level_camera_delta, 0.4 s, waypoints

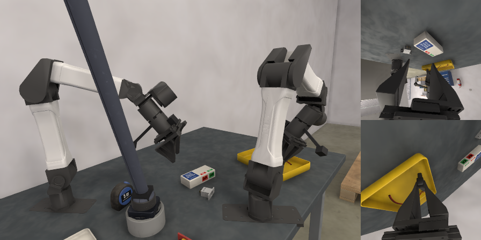R 333 337 678, -53 82 21, -83 -46 -30, 14. L -43 279 652, 58 82 -2, 25 -16 96, 50. Camera 1195, -2 24 97, 100 8 0

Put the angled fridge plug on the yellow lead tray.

R497518501498499500490 L500500500
